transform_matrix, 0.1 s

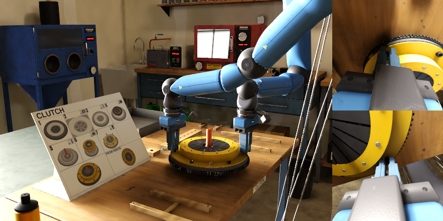R 266 -61 901, 0 0 -100, -67 -74 0, 11. L 533 -80 902, 0 1 -100, -67 -74 0, 11. Base. Camera 516 1194 1343, 3 -97 -23, -100 -3 -1
right matrix: 0.738 -0.674 -0.004 0.266 -0.674 -0.738 -0.002 -0.061 -0.001 0.004 -1.000 0.901; gripper: 0.011
left matrix: 0.743 -0.669 -0.003 0.533 -0.669 -0.743 0.006 -0.080 -0.006 -0.002 -1.000 0.902; gripper: 0.011
base: 0.000 0.000 0.000

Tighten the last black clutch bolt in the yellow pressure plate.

right matrix: 0.312 -0.950 -0.004 0.270 -0.950 -0.312 0.000 -0.060 -0.001 0.004 -1.000 0.901; gripper: 0.000
left matrix: 0.317 -0.948 0.001 0.532 -0.948 -0.317 -0.004 -0.085 0.004 0.001 -1.000 0.902; gripper: 0.000
